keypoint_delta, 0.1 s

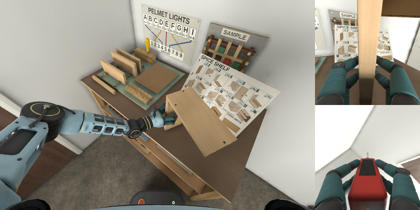R 255 -184 411, -60 -51 62, -77 57 -28, 30, tips 19 -22 130, 19 24 130, -19 26 130, -19 -25 130. L 87 513 362, 90 1 44, 44 -3 -90, 10, tips 19 14 130, 19 -12 130, -19 -13 130, -19 13 130. Base. Head 0 52. Camera 664, 0 79 61, 100 0 0

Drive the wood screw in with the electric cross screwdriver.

R472531506505560539531547549t499535482i504448460m503446453r502553451 L499501499496501510505501492t500466479i499548448m499549449r499453454 B500500500 E499500
